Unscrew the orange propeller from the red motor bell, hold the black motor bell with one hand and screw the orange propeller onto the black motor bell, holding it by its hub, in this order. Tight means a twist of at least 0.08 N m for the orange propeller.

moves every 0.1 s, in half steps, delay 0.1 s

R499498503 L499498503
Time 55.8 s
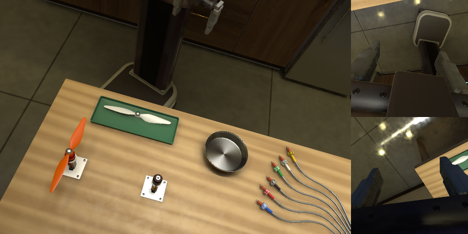C558 R470650464500600499584499445094e465556523 L537645416500600500416500554094e542554476

B502503498
B506510492
B511520485
B517530478
B522539471
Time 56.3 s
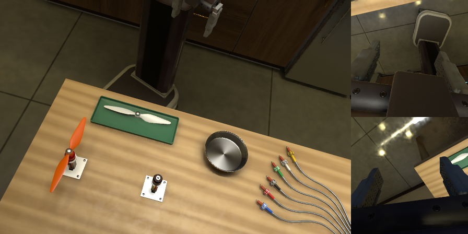C558 R471649461501600499582499443094e467556520 L536645411500600500418500557094e543554471

B527546466
L500502493 B530551462
B533555459
R497500499 B534556457
B534556457
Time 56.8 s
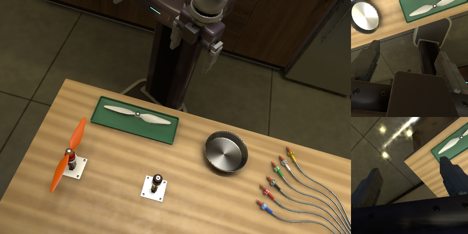C558 R476649438500600499573499432094e479556499 L534645379500600500426500568094e549554441

B532555458
B530551461
B527545466
B522538472
B517530478
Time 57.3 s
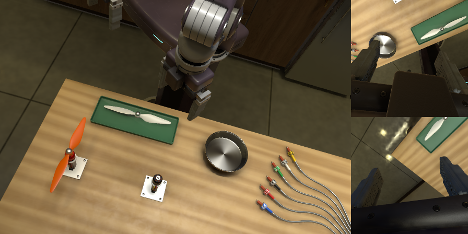C558 R477650413500600500562500422094e490556471 L525646346500600501438499578094e549554402

B511520485
B505510492
hold
hold
hold
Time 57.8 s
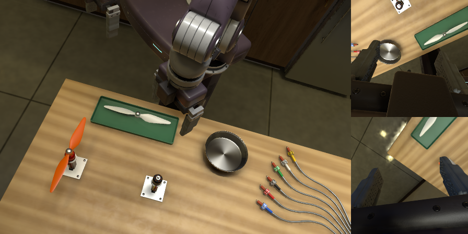C558 R477650409500600499560499420094e492556466 L523645341500600500440500580094e549554396

hold
hold
hold
hold
hold
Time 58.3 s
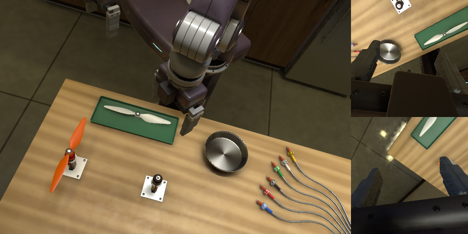C558 R477650409500600499560499420094e492556466 L523646340500600501440499580094e548554395

R500498504500454500460 L496500505500504500460
R499498503500408500460 L490504503500510500460
R500500500500390500460 L484506500500518500460
R500500500500390500500 L479508500500522500485
R500498500500388500500 L478510501500524500500
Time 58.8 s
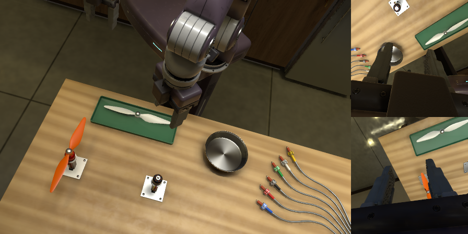C558 R477650409500600499598500482050e492556466 L520647341500600501450500586050e547555393

R499498503500388500500 L477512504500526500500
R499500503500390500500 L477512504500528500500
R499500503500390500500 L476512502498528501500
R501498502500390500500 L475510501498528501500
R501498502500390500500 L474510503500528500500
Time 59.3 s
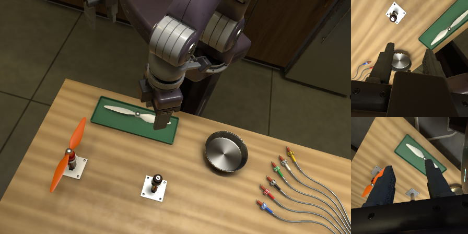C558 R477650409500600499565500576050e492556466 L513651341501600500473500596050e544555390

R501498502500388500500 L476510502501526502500
R499498503500388500500 L476512502501526502500
R499498503500390500500 L476512502500526500500
R499500503500390500500 L476510502498528501500
R501500502499390498500 L476510502498528501500
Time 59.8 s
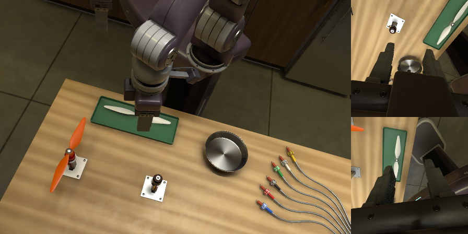C558 R477650409500600500467500594050e492556466 L506654341501600500499500600050e540557386

R502500499497396499500 L477512504500526500500
R501510490495432503500 L477512504500526500500
R501522478491472508500 L476510502501528502500
R497536460483488510500 L475510501501528502500
R494548446478488513500 L476510502498526501500
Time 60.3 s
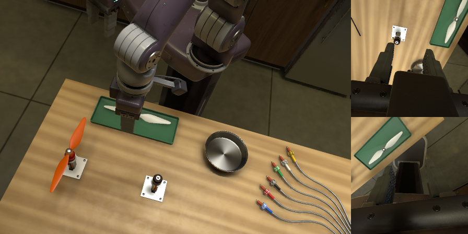C558 R477653405497600494424501564050e492556464 L501657341501600501522499598050e536558384

R489552437473486513500 L476512502498526501500
R484552433469484514500 L476512502500526500500
R480548433468482512500 L476510502500526500500
R479542436469482511500 L477510504500526500500
R481530448475486508500 L481508504501522502500
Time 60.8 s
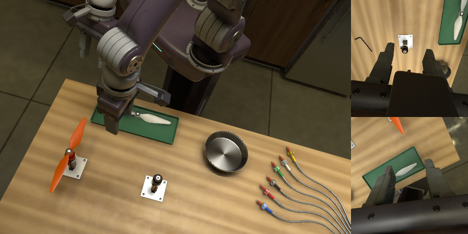C558 R472668385488594467413506549050e489562449 L493661341501600500548499588050e530560381

R487522461479488503500 L486506504499518503500
R484518468480490505500e482508464 L488504503498514501500e498502501
R483518466480488505500e478510462 L488504503500514500500e491506496
R481522455475484501500e471524459 L483508503500520500500e486508492
R481526444471478498500e462536455 L479510503500524500500e483508494
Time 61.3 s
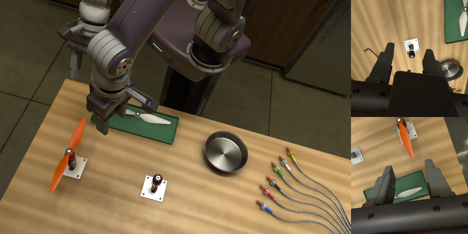C558 R468675374490585448407511536050e483567439 L489663341500600500562500579050e527562379

R479526445470478497500e455542454 L476510502500526500500e482510492
R479524448469478495500 L476510502500528500500e482508492
R481522451469476495500 L477512504500528500500e482510492
R483518454469476495500 L477510504499526503500e483510494
R483516459468476493500 L477510504499526503500e483510494
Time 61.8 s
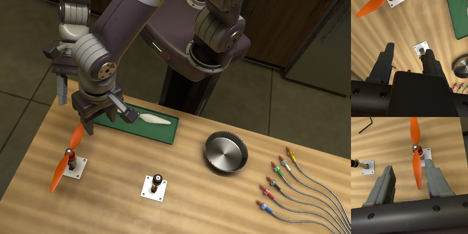C558 R463681360505571429403520513050e473577429 L483666341501600500578499562050e523564377

R483516463468476493500 L477510504500528500500e480512493
R482514469468478493500 L474510503500528500500e480512493
R480512474468478493500 L476510502500526500500e480512493
R481512479468478493500 L476510502500526500500e480512493
R480512482468476493500 L477510504498526501500e481512495
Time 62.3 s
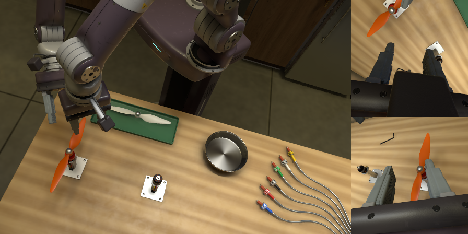C558 R458685351526548416404525485050e459593423 L476670341501600500591499541050e518567376

R480512486468476493500 L477512504499528503500e481512495
R481512490468478493500 L476510502501528502500e480514493
R481512495469478495500 L476510502500526500500e479516491
R481510499469478495500 L477510504500526500500e480514493
R483510503469478495500 L479510503500526500500
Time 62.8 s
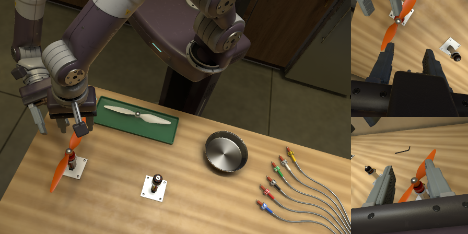C558 R452689347549520415413520455050e444617421 L469673342500600500599500514050e512572374

R485510506468478498500 L479512503498528501500
R488510512468478498500 L476512502498528501500
R490508515470478497500 L477510504500526500500
R492504518470478497500 L478508501501526502500
R495500519473480497500 L480510502501524502500
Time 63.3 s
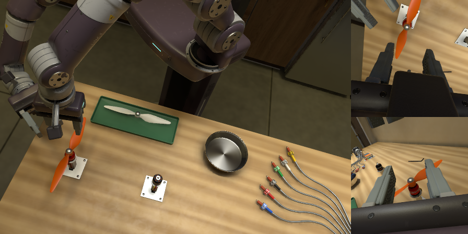C558 R449692350567496426426506433050e439640423 L462677342500600500599500488050e507576373

R498498517480486498500 L485506502500518500500
R504498514486490496500 L492504502498512501500
L497500502
R502498503497500499500
hold
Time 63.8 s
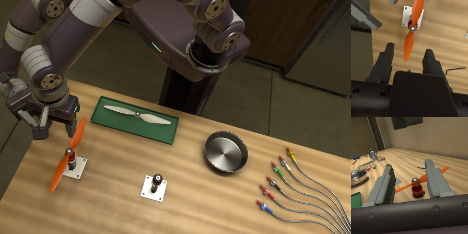C558 R449692352573487432432500427050e439649424 L460678342500600500598500478050e505577372

hold
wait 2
R504496502 L504498502
R505496504 L504496502
hold
hold
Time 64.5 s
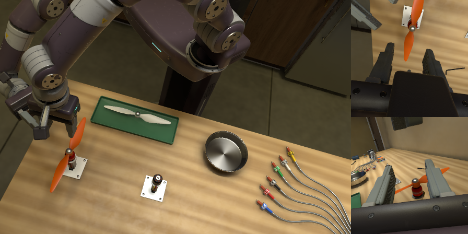C558 R449692352572487432432500427050e439649424 L460678342500600500598500478050e505577372

R501496502
R501502502e500506500 L502504503e496508498
R501516502e500520500 L502516503e496520498
R501532502e500538500 L501532502e496536498
R501544502e501552502 L501544502e495546496
R501546502e501554502 L501548502e495548496
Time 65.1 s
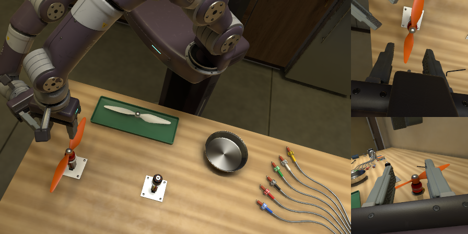C558 R449696353572487432432500427050e439653424 L460682342500600500598500478050e505580372

R503542501e501548502 L501544502e495546496
R504538502e500544500 L501538502500500500500e496542498
R502534503e500540500 L503534501e498540497
R501534502e500540500 L503534501e499540498
R501530502e500534500 L501530502e500538500
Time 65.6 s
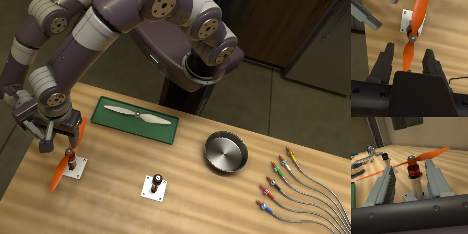C558 R449709353572487432432500427050e439667424 L460695342500600500598500478050e505594372

R503518501e499520498 L501516502e503528501
hold
hold
R502498503
hold
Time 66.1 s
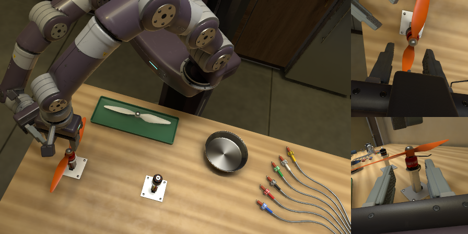C558 R449712352572487432432500427050e439669424 L460698342500600500598500478050e506597372

R501498502500500500489 L501500502500500500484
R507500496 L504504502
R515504489 L505512501
R527506475 L507522500
R541508460501500502500 L506532499
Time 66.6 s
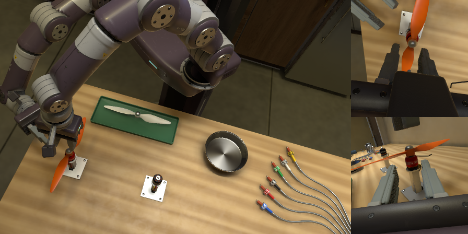C558 R450713351572487432432500427039e440670423 L460699342500600500598500478034e505597372

R550508455 L506536499
R549506457 L506534499500502500500
R538500466500500500500 L505530501
R523498480500500500496 L502522503
R512496493 L502514503
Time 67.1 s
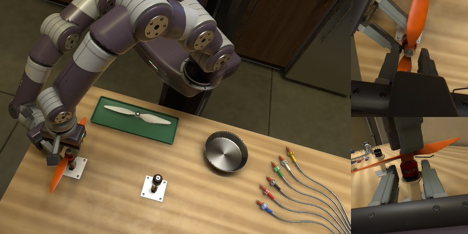C558 R462714339573487433432500426039e448673417 L462709341500600500597500478034e502602369

R504494500 L501508502
R503494501
hold
hold
R500496504500500500465
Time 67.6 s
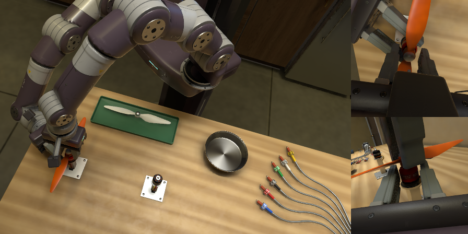C558 R463714339573487433432500427035e449672416 L462711341500600500597500478034e502603369

hold
R501498502
hold
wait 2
L501498502500500500466
hold
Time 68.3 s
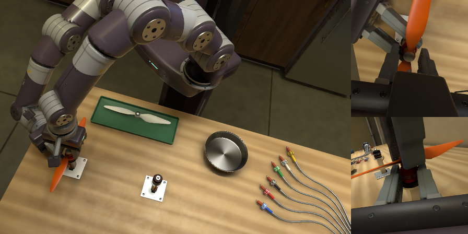C558 R463713339573487433432500427028e449672416 L462711341500600500597500478034e502603369

hold
hold
L501498502500488500500
L501498502500448500500
L501498502501410502500
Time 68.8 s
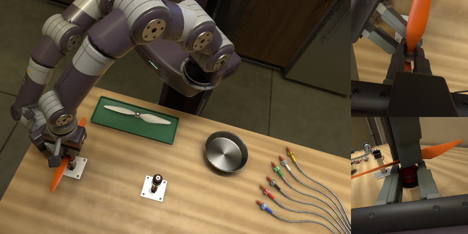C558 R463713339573487433432500426028e449672416 L462711342500600500599500486019e502603369

L501498502500392500500
L501498502500388500500
L501498502500388500500
L501498502500390500500
L501498502500390500500
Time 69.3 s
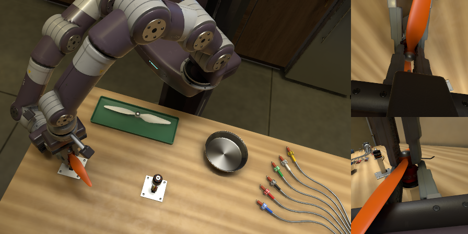C558 R463713339573487433432500426028e449672416 L462711341500600500565500576019e502603369

L501498502500390500500
L501498502500388500500
L501498502500388500500
L501498502500390500500
L501498502500390500500
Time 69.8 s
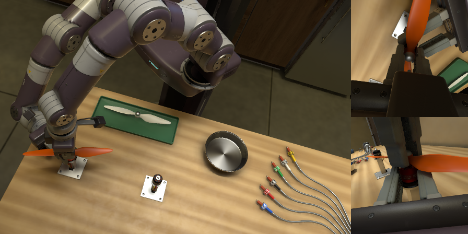C558 R463713339573487433432500426028e449672416 L462711341500600500477500597019e502603369

L501498502500390500500
L502498503500390500500
L502498503500388500500
L502498503500400500513
L502498503500440500500
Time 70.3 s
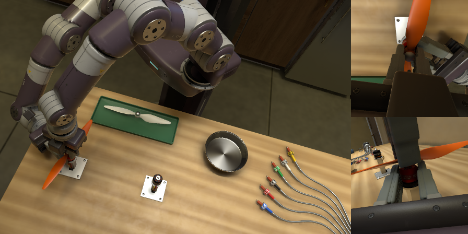C558 R463713339573487433432500426028e448672416 L462711341500600500402500520021e502603369

hold
hold
L500496500500504500500
L501486502500518500500
L501478502500540500500
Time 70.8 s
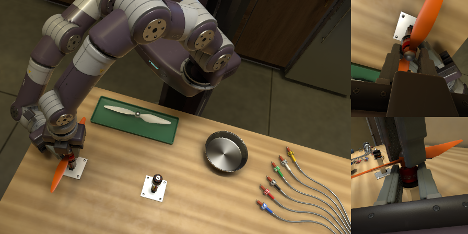C558 R463713339573487433432500427028e449672416 L462711342500600500400500504032e502603369

L501482502500572500500
L501490502500598500500
L501496502500608500500
L501498502500610500500
L501498502500612500500
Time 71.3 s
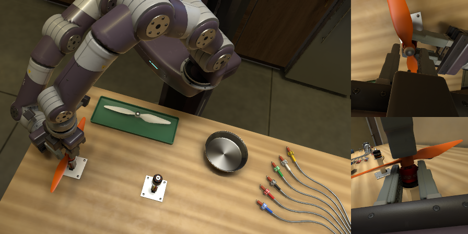C558 R463713339573487433432500427028e449672416 L462707342500600500426500568032e503601370

L501498502500612500500
L501498502500610500500
L501500502500610500500
L501500502500612500500
L501498502498612501500
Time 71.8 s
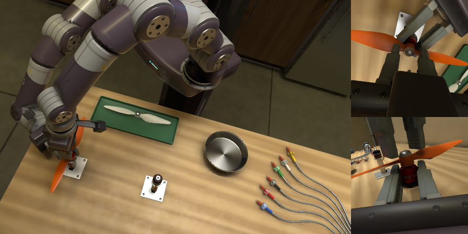C558 R463713339573487433432500427028e449672416 L462707342500600501521499598032e503602370

L501498502498610501500
L501498502500610500500
L501500502500612500500
L501504502500604500500
L501512502500578500500
